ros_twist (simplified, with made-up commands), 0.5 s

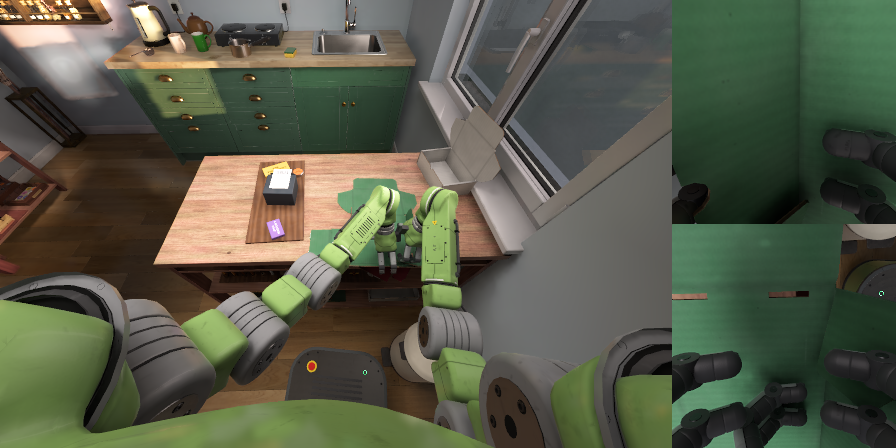R 496 -189 826, 0 13 -99, -100 -7 0, 48, tips 19 -32 130, 18 32 130, -18 31 130, -18 -32 130. L 447 -136 796, -35 -18 -92, 93 1 -36, 46, tips 18 30 129, 18 -32 131, -18 -33 130, -18 32 131. Base. Camera 100 8 1520, 57 5 -82, 9 -100 0

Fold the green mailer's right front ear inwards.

right_twist: {linear: {x: 0.022, y: -0.016, z: 0.027}, angular: {x: 0.00, y: 0.00, z: 0.00}}
right_gripper: {position: 0.048}
right_thumb: {thumb_x: 0.000, thumb_y: 0.000, thumb_z: 0.000}
right_index: {index_x: 0.000, index_y: 0.000, index_z: 0.000}
right_middle: {middle_x: 0.000, middle_y: 0.000, middle_z: 0.000}
right_ring: {ring_x: 0.000, ring_y: 0.000, ring_z: 0.000}
left_twist: {linear: {x: 0.000, y: 0.000, z: 0.000}, angular: {x: 0.00, y: 0.00, z: 0.00}}
left_gripper: {position: 0.051}
left_thumb: {thumb_x: 0.000, thumb_y: -0.003, thumb_z: 0.000}
left_index: {index_x: 0.000, index_y: 0.000, index_z: 0.000}
left_middle: {middle_x: 0.000, middle_y: 0.000, middle_z: 0.000}
left_ring: {ring_x: 0.000, ring_y: 0.000, ring_z: 0.000}
cmd_vel: {linear: {x: 0.000, y: 0.000}, angular: {z: 0.000}}
